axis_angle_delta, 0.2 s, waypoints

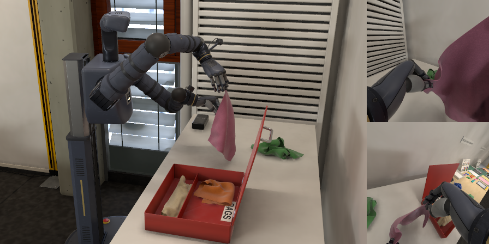R 559 -102 1187, 32 6 -95, 45 -89 10, 0, tips 12 49 120, 21 52 125, 4 54 124, -13 51 122, -28 52 110. L 557 6 1018, 63 -39 -68, -72 -62 -32, 0, tips 15 -41 126, 17 -53 126, 3 -48 126, -13 -47 122, -28 -49 110. Base. Camera 482 -1882 1747, -5 92 -38, 100 6 0

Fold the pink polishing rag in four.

right position: -0.5 -0.4 0.0; rotation: 0.13 -0.23 0.96 6.7; thumb: 0.4 0.9 -0.4; index: -0.1 -0.8 -0.4; middle: 0.0 -0.3 -0.1
left position: 0.1 1.0 1.0; rotation: 0.53 0.24 -0.82 6.7; gripper: 0.1; thumb: 0.2 -2.6 -1.0; index: 0.3 1.8 -0.6; middle: 0.1 0.7 -0.4; ring: 0.0 0.0 0.0; little: 0.0 0.0 0.0
base: 0.0 0.0 0.0
